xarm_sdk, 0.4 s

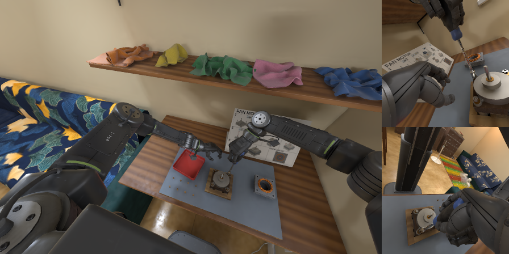R 473 -66 247, -5 -6 -100, -70 71 -1, 20, tips 12 19 104, 20 51 105, 5 53 106, -9 36 47, -18 35 43. L 520 21 140, -3 -42 -90, -52 78 -35, 26, tips 12 -20 104, 20 -59 106, 5 -58 105, -8 -34 55, -18 -33 50. Base. Camera 132 28 752, 66 23 -71, 33 -94 0
right.set_servo_cartesian([473.4, -66.3, 246.8, -179.4, -4.6, -135.7])
right.set_gripper_position(212)
right.move_thumb(12.5, 19.3, 103.9)
right.move_index(20.1, 51.1, 104.7)
right.move_middle(5.1, 52.9, 105.5)
right.move_ring(-8.7, 35.7, 47.3)
right.move_little(-18.3, 35.1, 42.7)
left.set_servo_cartesian([520.2, 21.3, 140.4, -159.0, -14.2, -151.8])
left.set_gripper_position(272)
left.move_thumb(12.2, -20.2, 104.2)
left.move_index(19.9, -58.7, 105.6)
left.move_middle(5.3, -58.4, 105.1)
left.move_ring(-8.5, -33.8, 55.4)
left.move_little(-18.1, -33.1, 50.3)
base.move(0.0, 0.0, 0.0)

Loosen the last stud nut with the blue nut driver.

right.set_servo_cartesian([474.6, -64.0, 250.1, -179.3, -4.7, -177.9])
right.set_gripper_position(55)
right.move_thumb(12.5, 31.6, 101.4)
right.move_index(18.9, 49.6, 103.8)
right.move_middle(5.3, 45.2, 102.5)
right.move_ring(-9.0, 35.0, 47.0)
right.move_little(-18.0, 35.1, 42.6)
left.set_servo_cartesian([519.8, 20.7, 140.7, -159.0, -14.2, -151.8])
left.set_gripper_position(273)
left.move_thumb(12.3, -20.1, 104.2)
left.move_index(20.0, -58.9, 104.8)
left.move_middle(5.3, -58.6, 104.9)
left.move_ring(-8.5, -33.8, 55.5)
left.move_little(-17.7, -32.8, 49.5)
base.move(0.0, 0.1, 0.0)
